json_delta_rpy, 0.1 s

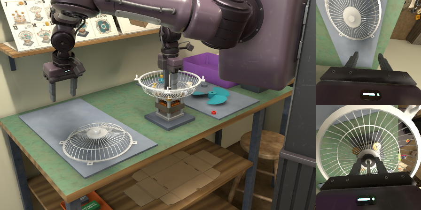R 429 -113 150, 0 0 -100, -92 39 0, 42. L 609 259 197, 29 -7 -96, 23 97 0, 60. Base. Camera -218 866 589, 54 -74 -41, -81 -58 -1

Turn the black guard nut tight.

{"right": {"grip": 0.52}}
